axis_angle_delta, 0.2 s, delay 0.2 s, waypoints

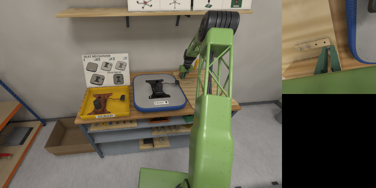R 978 -102 867, 0 0 -100, -23 97 0, 10. Base. Camera 21 204 1534, 72 8 -69, 11 -99 0

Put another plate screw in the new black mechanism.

position: -2.0 9.0 2.0; rotation: -0.28 0.52 -0.80 0.6; gripper: 0.0
base: 0.0 0.1 0.0
